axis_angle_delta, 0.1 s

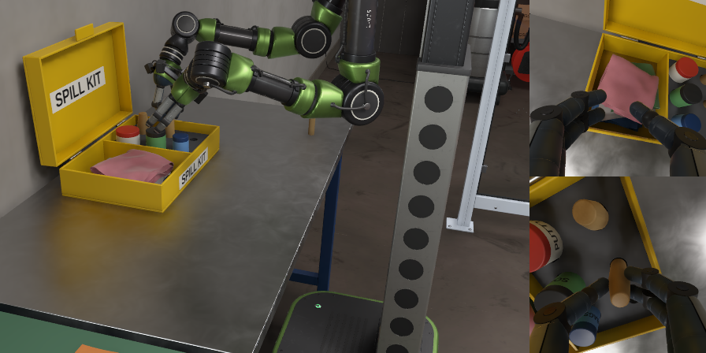R 583 48 109, 1 0 -100, -31 -95 0, 16, tips 0 -17 145, 12 16 147, -12 16 146. L 486 326 201, 64 0 -77, 11 -99 10, 26, tips 0 22 145, 12 -21 147, -12 -21 146. Base. Camera -96 1570 713, 23 -87 -43, -96 -27 4

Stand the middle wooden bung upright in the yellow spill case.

right position: 0.0 0.0 -1.0; gripper: 0.0; thumb: 0.0 0.8 -0.3; index: 0.0 -0.8 -0.3; middle: 0.0 -0.7 -0.3
left gripper: 2.7; thumb: 0.0 0.1 0.0; index: 0.0 0.0 0.0; middle: 0.0 0.0 0.0
base: 0.0 0.0 0.0
